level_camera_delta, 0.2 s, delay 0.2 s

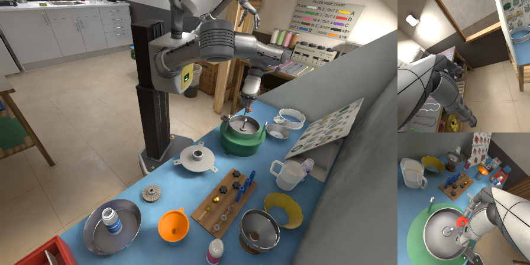R 267 465 735, 8 99 7, -45 10 -89, 12, tips 16 30 122, 18 70 124, 7 48 70, -11 45 62. L 377 268 1539, 0 100 0, -96 0 29, 104, tips 9 10 133, 25 -112 135, 7 -113 135, -11 -113 131. Base. Camera 1464, 4 65 76, 100 -7 0

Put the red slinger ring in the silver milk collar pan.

R501539502501501500488t501505499i501496499m500499501r500500500 L500499498500500500500 B500500500
